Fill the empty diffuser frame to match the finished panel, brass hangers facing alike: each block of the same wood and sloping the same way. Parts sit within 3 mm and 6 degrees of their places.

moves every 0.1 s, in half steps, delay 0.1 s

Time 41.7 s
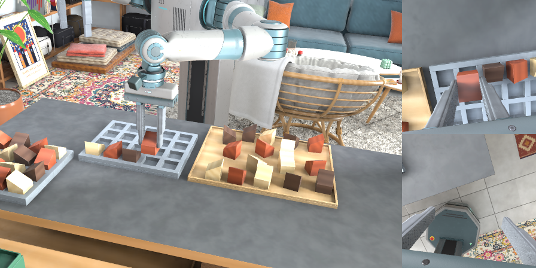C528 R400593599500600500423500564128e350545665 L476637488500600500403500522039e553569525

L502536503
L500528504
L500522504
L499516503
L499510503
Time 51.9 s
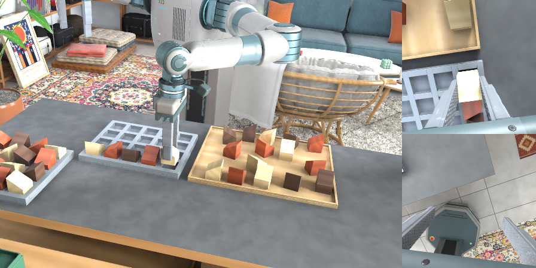C528 R400593599500600500423500564128e350545665 L490642484500600500478500402039e564571527

L499522503
L499518503
hold
hold
hold
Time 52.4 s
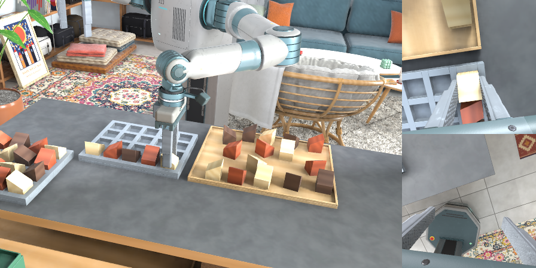C528 R400593599500600500423500564128e350545665 L490647484500600500478500402039e564573527

hold
hold
L501500502500500500510
L501500502500500500504
hold
L499496503
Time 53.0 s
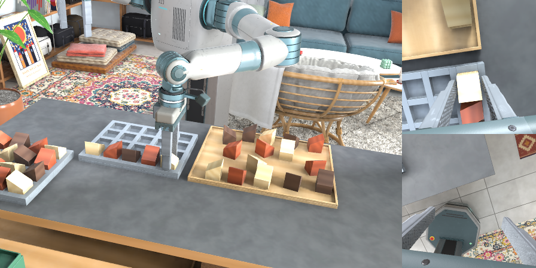C528 R400593599500600500423500564128e350545665 L490647484500600500478500402043e564573527

hold
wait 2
L500482504
L500464504
L499428503
L505400504500502500500
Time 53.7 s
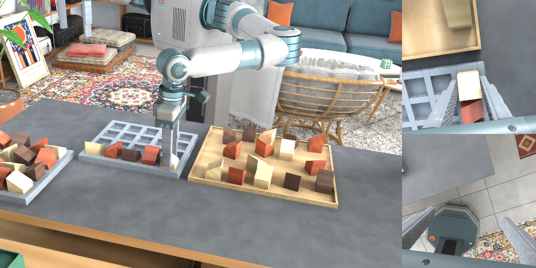C528 R400593599500600500423500564128e350545665 L490645485500600500478500402043e564573527

L529390517500506500500
L559398531500510500513e551464518
L593428548500512500500e587480531
L614456559500514500500e605492541
L624482564500516500500
